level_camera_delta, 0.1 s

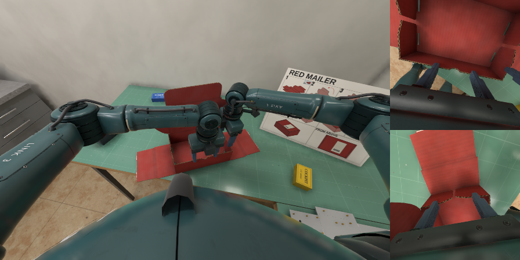R 133 470 380, -1 100 1, 27 1 -96, 76. L 37 465 279, 0 100 0, 96 0 27, 71. Base. Head -5 49. Camera 552, 0 75 66, 100 0 0

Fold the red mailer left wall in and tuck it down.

R501515494499500500501 L486484502500500500460 B500500500 E500500
